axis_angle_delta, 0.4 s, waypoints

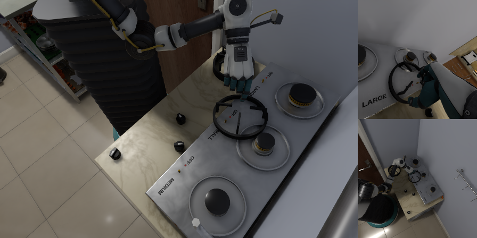R 456 -378 162, 0 -8 -100, -2 -100 8, 40, tips 15 9 124, 15 84 125, 6 43 74, -10 41 66, -21 39 60. Base. Camera 307 -798 683, -7 53 -84, 100 -2 -9

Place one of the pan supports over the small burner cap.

position: 1.2 0.2 -1.3; rotation: -0.30 0.04 -0.95 16.0; gripper: 3.9; thumb: 0.0 0.0 0.0; middle: 0.0 0.0 0.0; ring: 0.0 0.0 0.0; little: 0.0 0.0 0.0
base: 0.0 0.0 0.0
